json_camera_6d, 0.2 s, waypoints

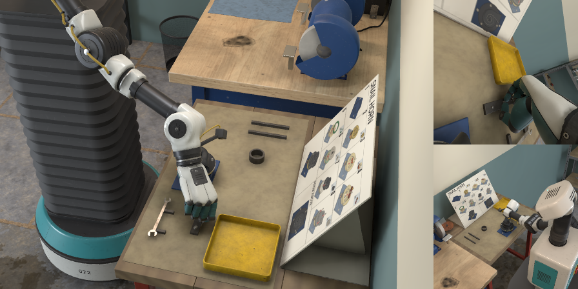R -43 175 1333, -17 81 55, 53 55 -64, 0, tips 18 36 106, 19 54 108, 7 44 69, -10 40 61, -21 40 55. Base. Camera 1010, 0 -76 -65
{"arm": {"position": [-0.043, 0.175, 1.333], "rotation": [0.829, -0.185, 0.528, 0.532, 0.550, -0.644], "gripper": 0.000, "thumb": [0.018, 0.036, 0.106], "index": [0.019, 0.054, 0.108], "middle": [0.007, 0.044, 0.069], "ring": [-0.010, 0.040, 0.061], "little": [-0.021, 0.040, 0.055]}, "base": [0.000, 0.000, 0.000]}

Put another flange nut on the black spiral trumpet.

{"arm": {"position": [-0.043, 0.167, 1.327], "rotation": [0.829, -0.184, 0.528, 0.533, 0.549, -0.644], "gripper": 0.000, "thumb": [0.018, 0.040, 0.104], "index": [0.020, 0.050, 0.106], "middle": [0.007, 0.044, 0.067], "ring": [-0.010, 0.040, 0.059], "little": [-0.021, 0.040, 0.054]}, "base": [0.000, 0.000, 0.000]}
